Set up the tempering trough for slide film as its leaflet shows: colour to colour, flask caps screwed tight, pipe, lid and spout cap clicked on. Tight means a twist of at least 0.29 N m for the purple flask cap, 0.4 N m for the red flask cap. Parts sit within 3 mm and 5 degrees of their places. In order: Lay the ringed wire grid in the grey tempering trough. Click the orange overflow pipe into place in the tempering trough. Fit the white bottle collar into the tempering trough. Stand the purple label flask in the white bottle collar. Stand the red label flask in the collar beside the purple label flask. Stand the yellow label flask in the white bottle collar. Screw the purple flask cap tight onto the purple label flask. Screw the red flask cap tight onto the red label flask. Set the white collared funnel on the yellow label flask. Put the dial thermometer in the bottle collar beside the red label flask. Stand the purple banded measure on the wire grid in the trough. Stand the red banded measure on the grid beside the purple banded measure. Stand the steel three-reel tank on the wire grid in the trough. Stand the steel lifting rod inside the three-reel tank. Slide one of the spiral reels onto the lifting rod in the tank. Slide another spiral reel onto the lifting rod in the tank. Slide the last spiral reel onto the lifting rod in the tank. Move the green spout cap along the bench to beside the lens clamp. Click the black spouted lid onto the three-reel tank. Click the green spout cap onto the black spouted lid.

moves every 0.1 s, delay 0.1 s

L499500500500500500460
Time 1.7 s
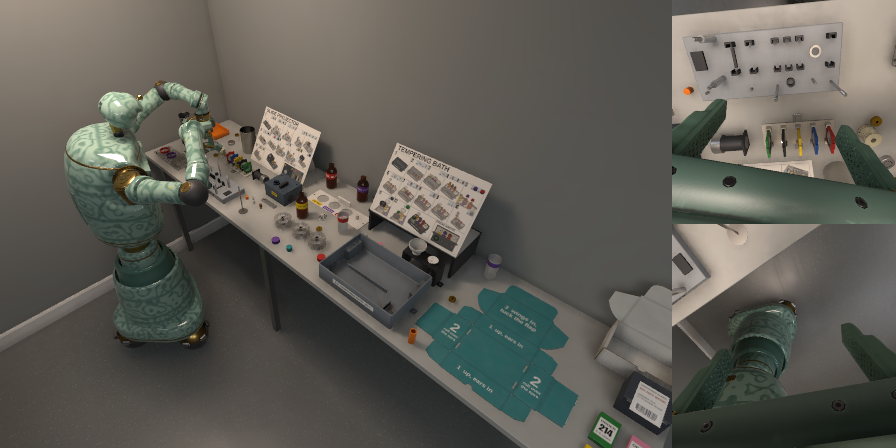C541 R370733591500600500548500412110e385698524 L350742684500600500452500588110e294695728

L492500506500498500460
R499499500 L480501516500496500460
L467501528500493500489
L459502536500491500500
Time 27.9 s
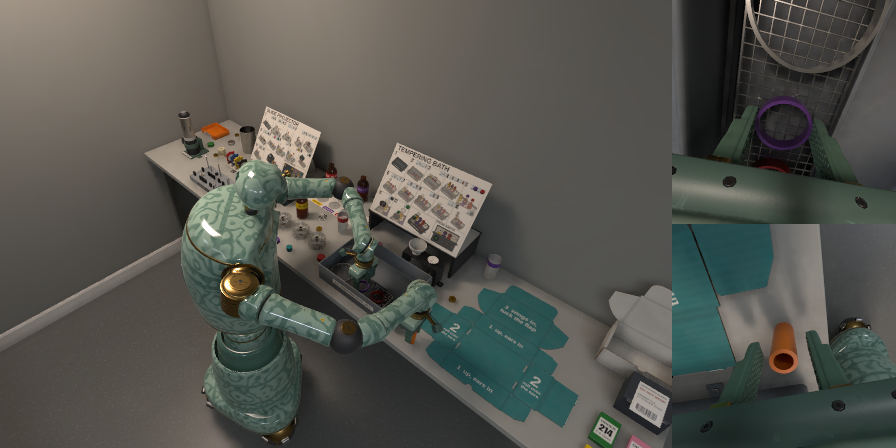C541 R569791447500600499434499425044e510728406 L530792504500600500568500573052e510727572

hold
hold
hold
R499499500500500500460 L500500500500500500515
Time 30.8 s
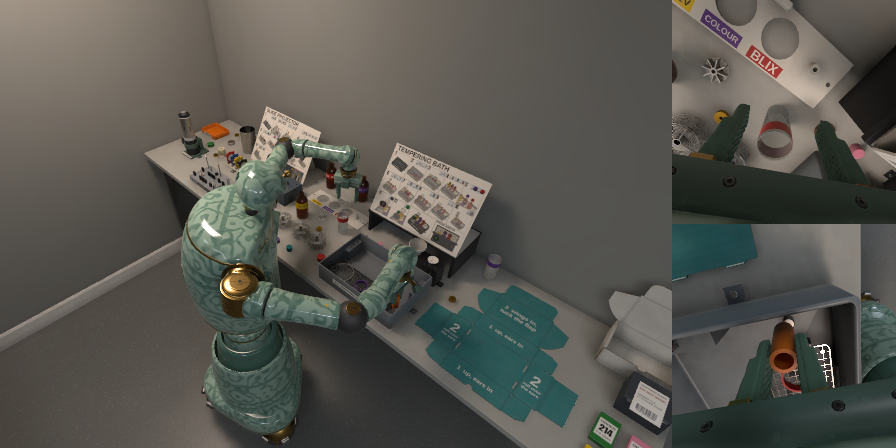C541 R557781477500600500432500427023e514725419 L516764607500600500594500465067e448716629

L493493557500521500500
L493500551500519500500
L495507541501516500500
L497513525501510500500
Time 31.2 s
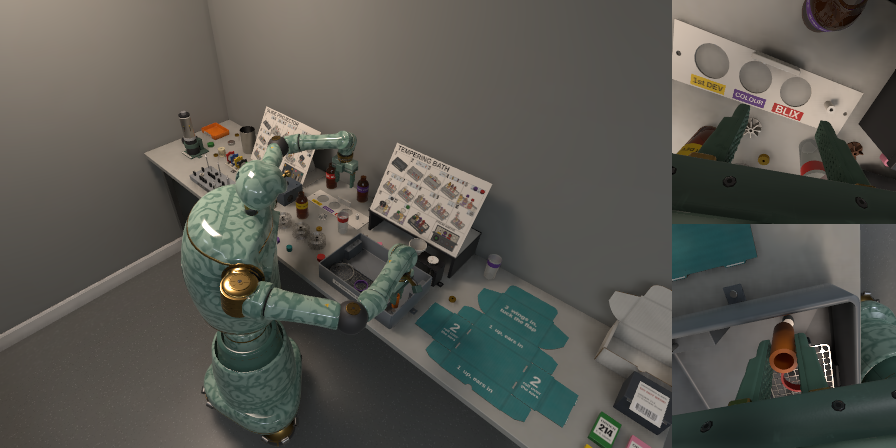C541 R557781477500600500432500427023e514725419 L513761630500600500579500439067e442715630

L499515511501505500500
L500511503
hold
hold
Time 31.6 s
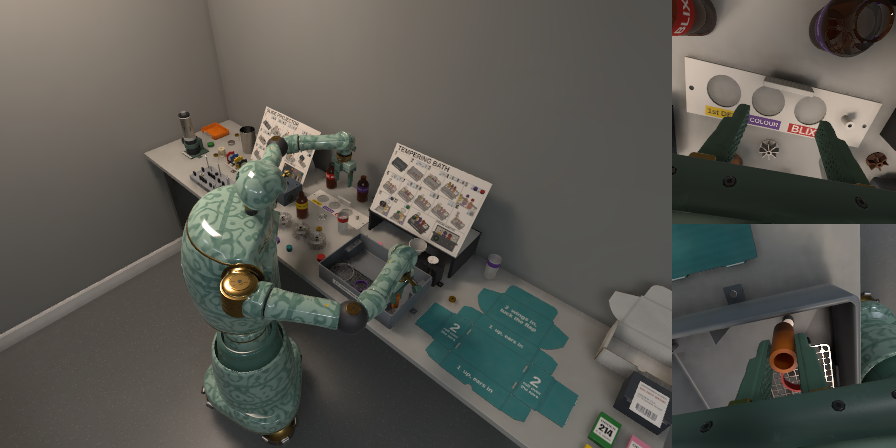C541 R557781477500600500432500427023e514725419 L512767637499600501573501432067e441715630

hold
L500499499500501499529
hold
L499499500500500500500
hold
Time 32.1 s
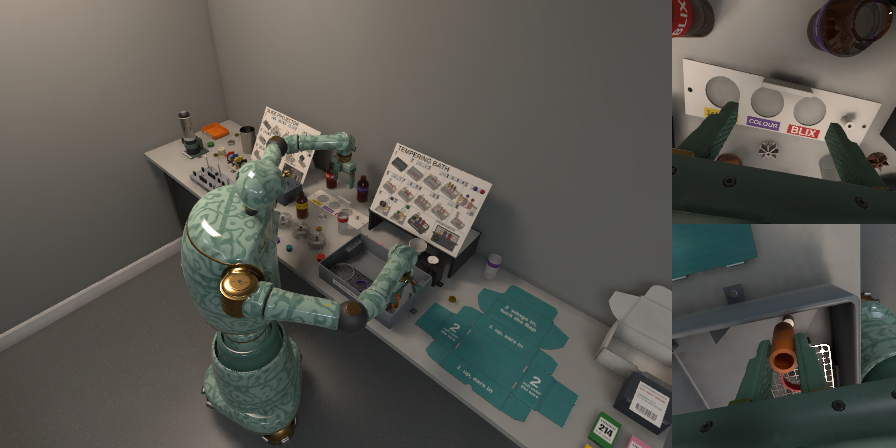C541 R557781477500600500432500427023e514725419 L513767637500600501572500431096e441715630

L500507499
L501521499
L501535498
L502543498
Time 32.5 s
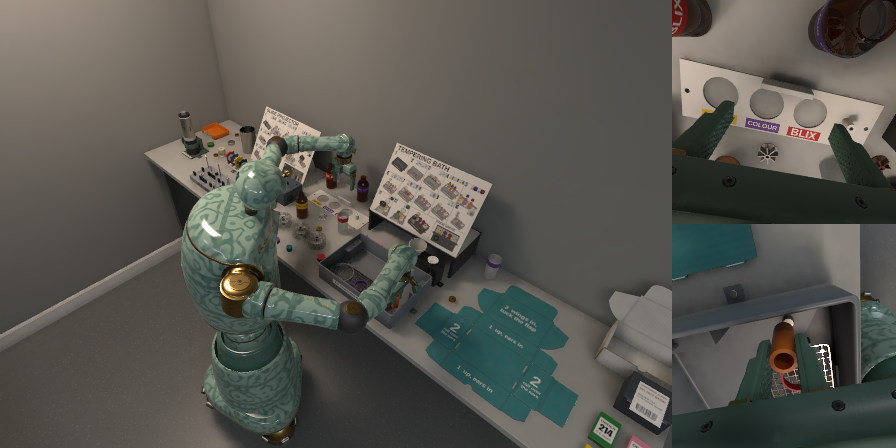C541 R557781477500600500432500427023e514725419 L513771637500600501573501431096e441716630

L501544498499500499500
L501539499
L500530499
L500522499
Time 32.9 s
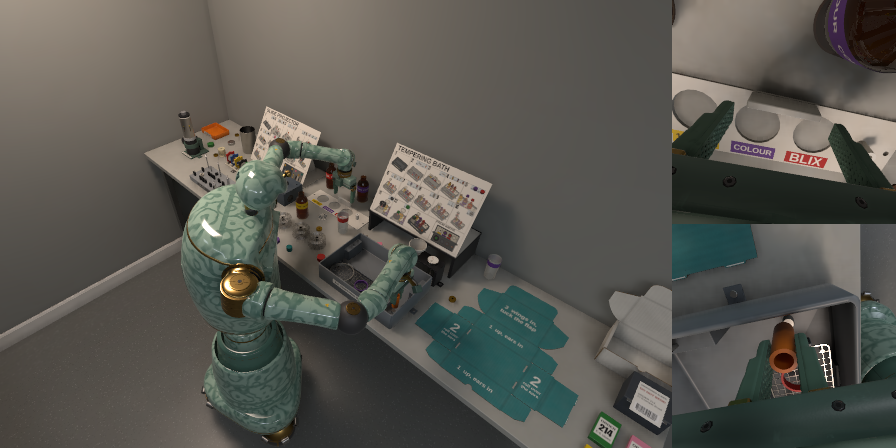C541 R557781477500600500432500427023e514725419 L514788637500600500573500431096e443718630

L499514500
hold
L499501500
hold
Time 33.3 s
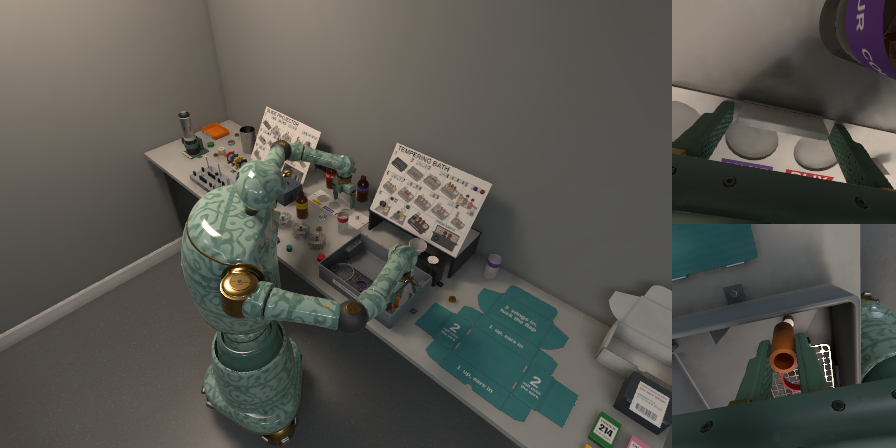C541 R557781477500600500432500427023e514725419 L514795637500600500573500431096e444720630

hold
R498502499
R497505497
R497509497
R498511498
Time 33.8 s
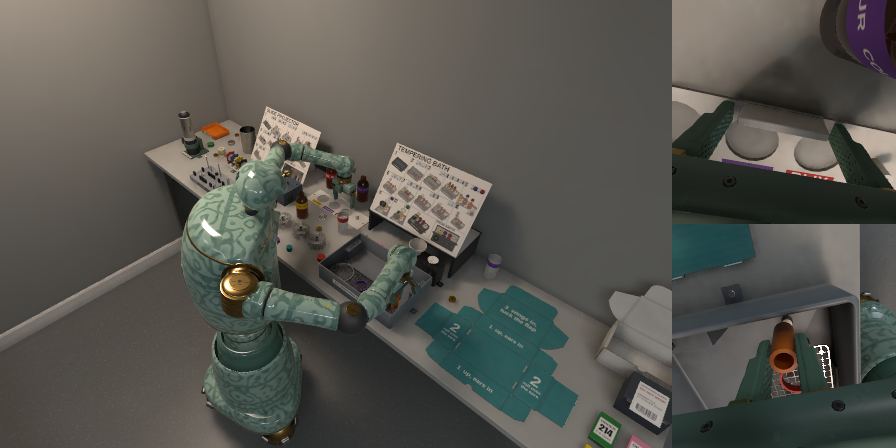C541 R556782477500600500432500427023e514726418 L514795637501600500573500431096e444720630

R498511499
R499510499
R500506500
hold
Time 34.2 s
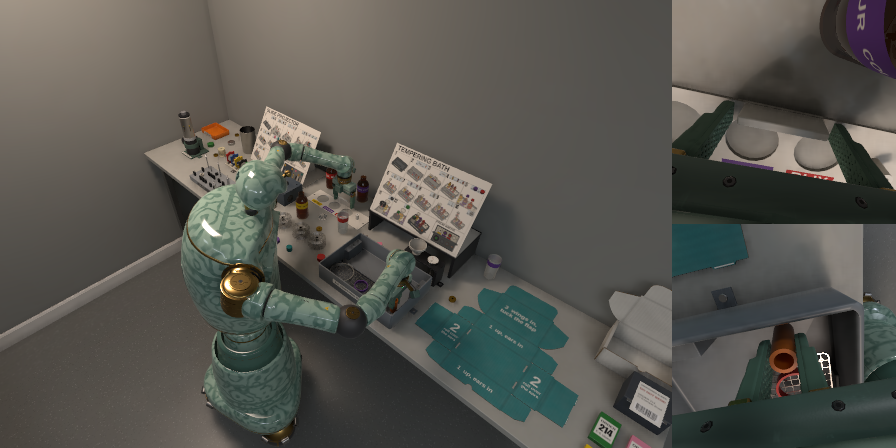C541 R556787476500600500432500427023e514729418 L514795637501600500573500431096e444720630

hold
hold
R499503500
R499507500
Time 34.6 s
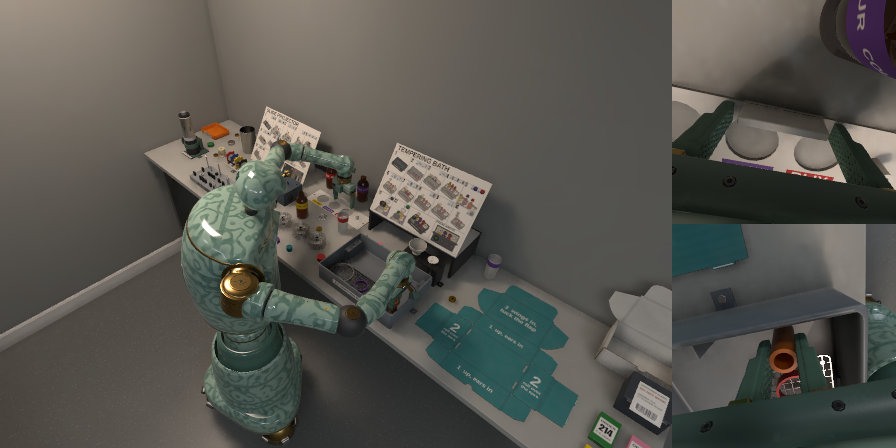C541 R556788476500600500432500427023e514729418 L514795637501600500573500431096e444720630

R500509500
R500509500
R500512500
R500515499
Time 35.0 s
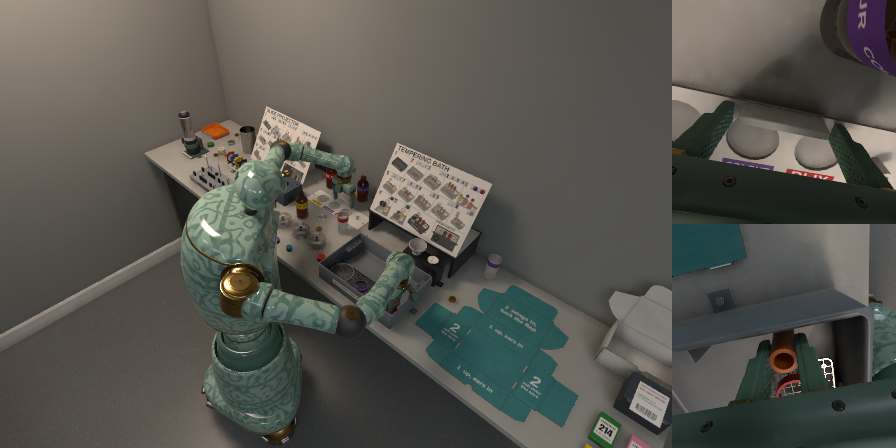C541 R556790476500600500432500427023e514730418 L513795637501600500573499431096e444720630

R500516499
R499514500
R499509500
R499503500
R499502500
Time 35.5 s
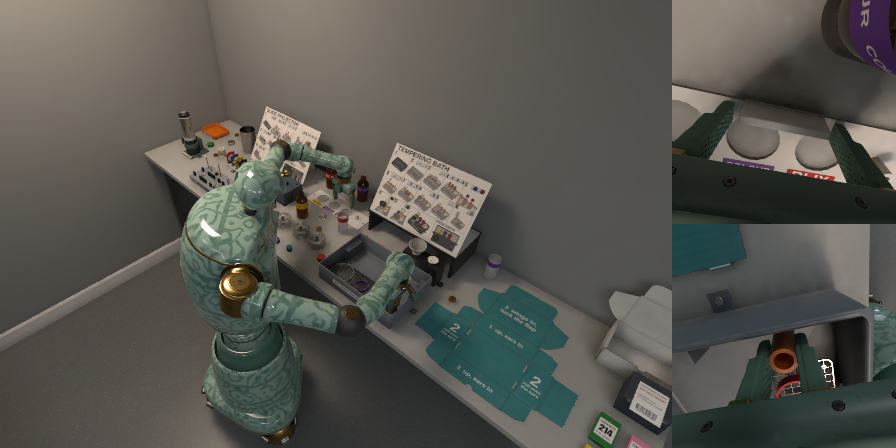C541 R556790476500600500432500427023e514730419 L513795636501600500573499431096e445720630

hold
L500499500
hold
R500500500
hold
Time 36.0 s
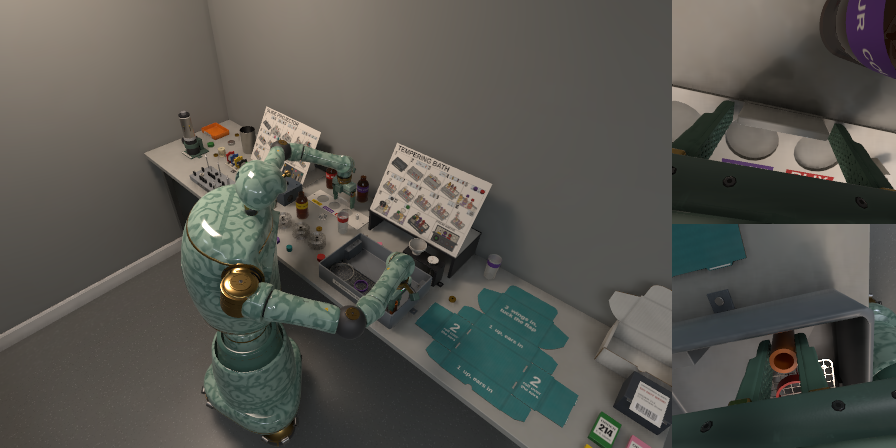C541 R556790476500600500432500427023e514730418 L514795637501600500573499431096e445720630

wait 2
R500500500500500500515 L500500500500501500460
L500500500500500500460
L499500500500500500460
L499499500500500500490
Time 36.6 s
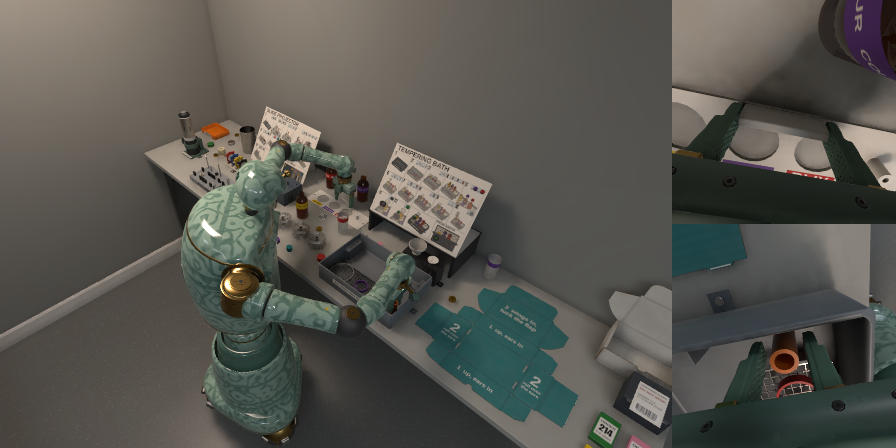C541 R556790476500600500432499427038e514730418 L514795637500600500573500431079e445720630

R499498500 L499498500500500500490
R499488500 L500485500500500500490
R498475499 L500468499
R493461493500501500500 L500451499
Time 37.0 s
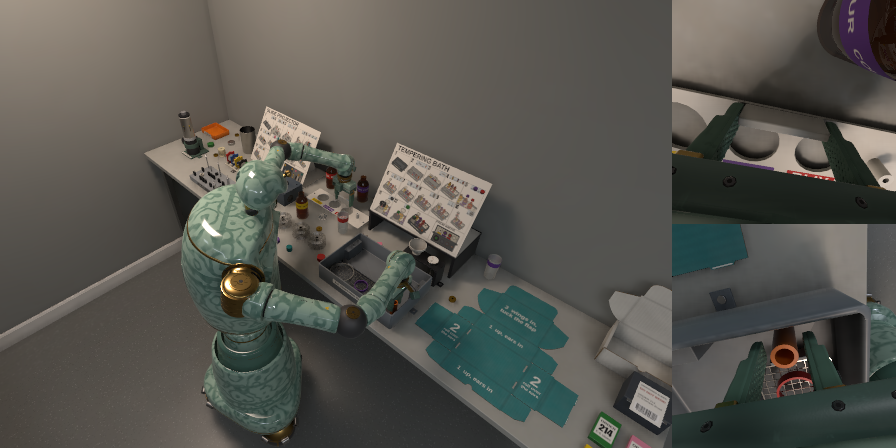C541 R556787477500600500432500427038e514729418 L514791637500600500572500431079e444719630

R486454485 L500442500
R477457474500501500500 L500437500
R469466466500502500500 L500436500
R465472461e483489454 L500437499
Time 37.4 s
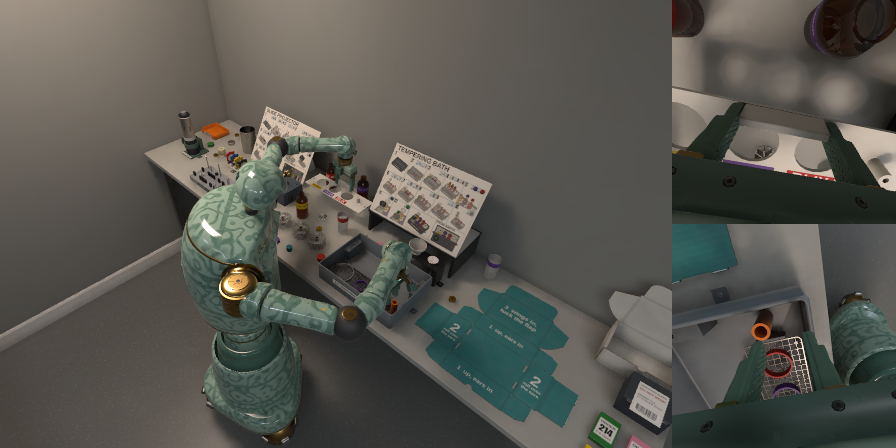C541 R549770469500600500431500428038e513719409 L514767637501600500572499431079e441716630

R464473459500502501500e480491455 L500437498
R463474459500503501500 L501440490
R463474460 L503444478
R463474459499502501500 L505460462e519491497
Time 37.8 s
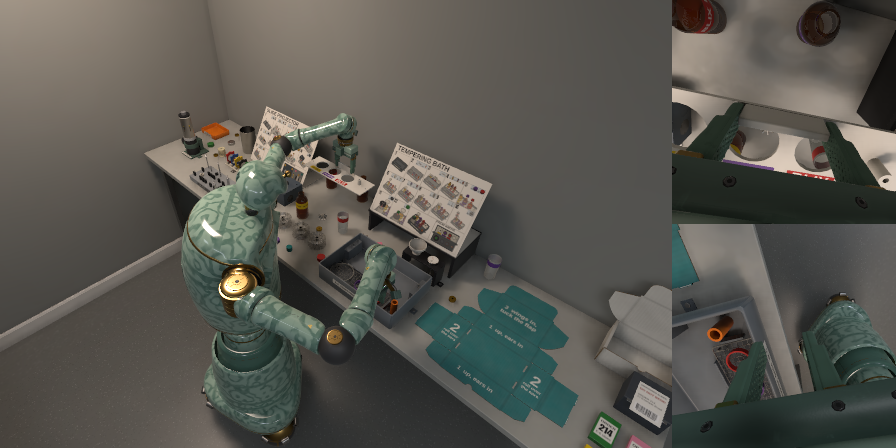C541 R535759453501600500429501430038e505714390 L514742634501600500572499431079e445714630

R463475459499502501500 L507481448
R466476463500502501500 L507500440
R470480468500502501500 L507513439
R477484475 L508518440
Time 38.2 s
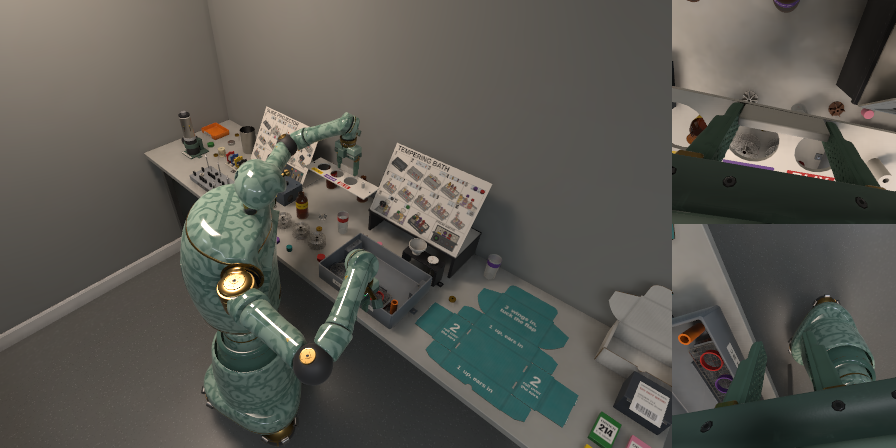C541 R521748437501600500427501432038e491709375 L517736613501600501573500431079e452712628

R483488482500501501500 L509519440e522496494
R489493489 L512519440
R496497495 L516519440
L518520441
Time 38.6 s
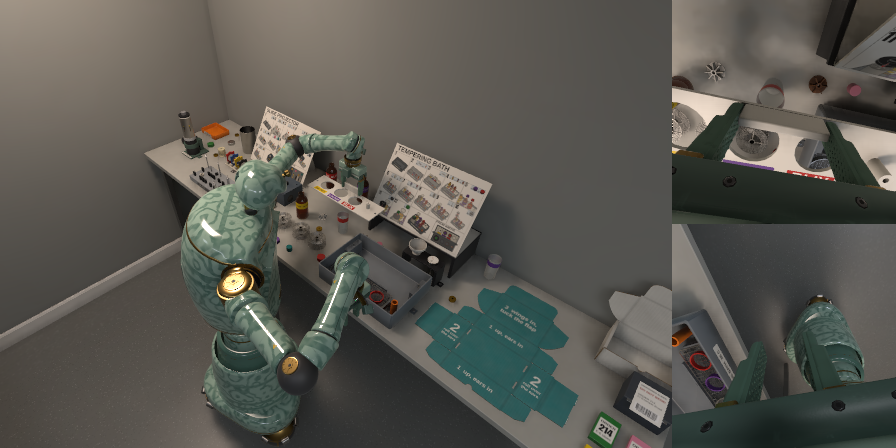C541 R514744430500600500426500433038e483707368 L521744589500600500573500431079e461712626

L520519442
L522519442
L523519443
L524519444
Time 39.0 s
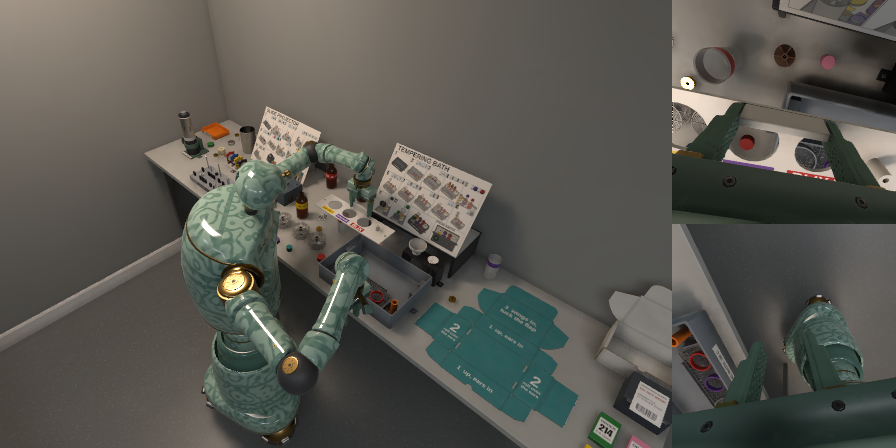C541 R515744430500600500426500433038e483707368 L530752565500600500573500431079e479714617

L525519444
L527519444
L528519445
L526518450
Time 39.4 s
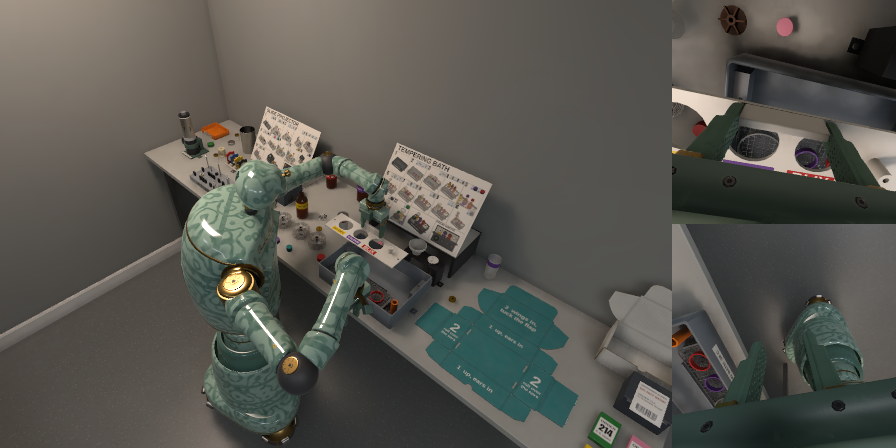C541 R515744430500600500426500433038e483707368 L541760543500600500573500431079e496717601

L523516456
L518512465
L514509474
L508505484
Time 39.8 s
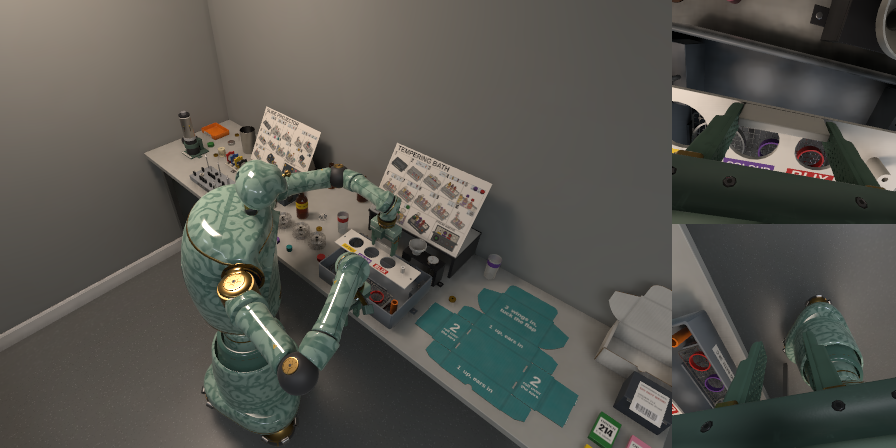C541 R515744430500600500426500433038e483707368 L550766526500600500572500431079e506721584

hold
hold
hold
L507502508499501501500
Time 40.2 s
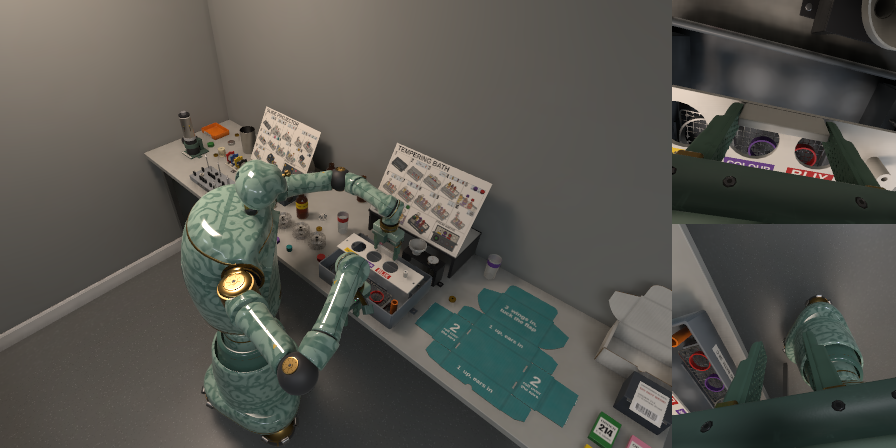C541 R515744430500600500426500433038e483707368 L552767524500600500572500431079e508722580

L515505515
L517508517498500501500
L513509514498500501500
L508511509
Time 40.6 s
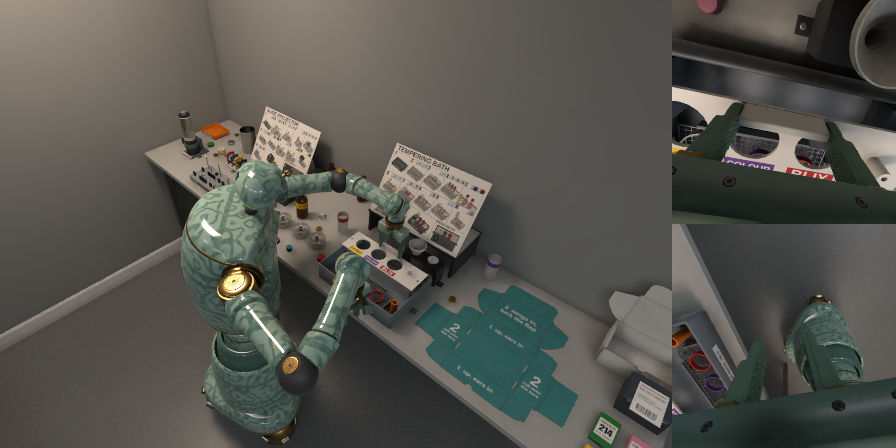C541 R515744430500600500426500433038e483707368 L557770529498600498572500431079e508724581

L505512505
L501512502
L500510501
L499510500
